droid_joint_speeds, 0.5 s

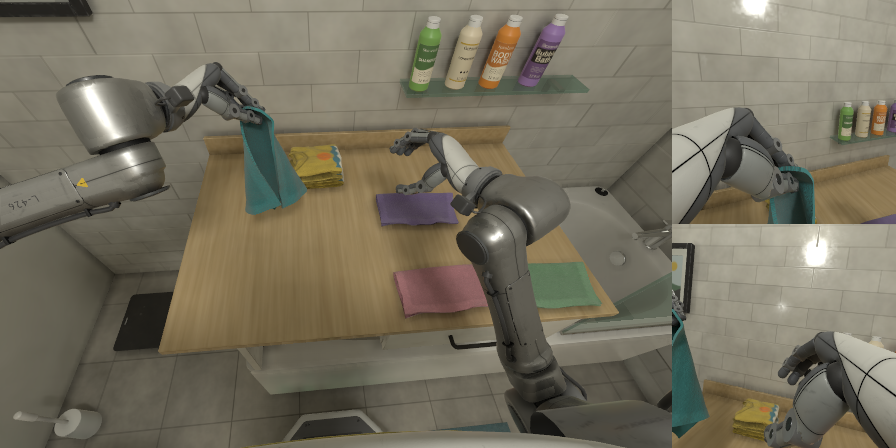R joints 7 18 -10 143 20 -66 39, 554 -141 1204, 45 55 -70, 85 -5 52, 59, tips 12 13 134, 25 89 135, 7 88 135, -11 89 131. L joints 49 62 -50 130 23 -49 99, 634 126 1282, 28 -65 -71, -93 -1 -36, 0, tips 16 -39 136, 26 -53 135, 6 -53 136, -11 -51 132. Torso joints 895. Base. Head -5 52. Camera 130 26 1590, 61 -7 -79, -8 -100 2

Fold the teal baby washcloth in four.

[0.00, 0.00, 0.00, 0.00, 0.00, 0.00, 0.00, 0.43, 0.000, 0.000, 0.000, 0.000, 0.000, 0.000, 0.000, 0.000, 0.000, 0.000, 0.000, 0.000, 0.00, 0.00, 0.00, 0.00, 0.00, 0.00, 0.00, 1.00, 0.000, 0.000, 0.000, 0.000, 0.000, 0.000, 0.000, 0.000, 0.000, 0.000, 0.000, 0.000, 0.000, 0.000, 0.000, 0.000, 0.00, 0.00]
